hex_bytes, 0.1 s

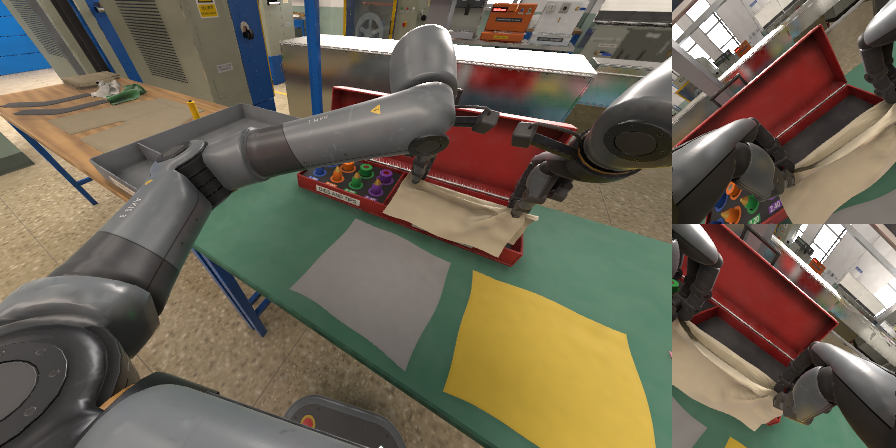R 324 263 297, 0 100 0, 53 0 85, 0, tips 18 39 123, 24 55 125, 6 55 124, -14 43 57. L 172 261 398, 1 100 -1, -51 0 -86, 0, tips 16 -37 123, 24 -51 124, 6 -50 124, -14 -43 57. Base. Head 14 46. Camera 419, 0 72 70, 100 0 0

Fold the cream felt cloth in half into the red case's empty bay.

7FD7A685D800800800FFF8008008008008008008008008008008008007FE85585F800800800FFF800800800800800800800800800800800800800800800800800
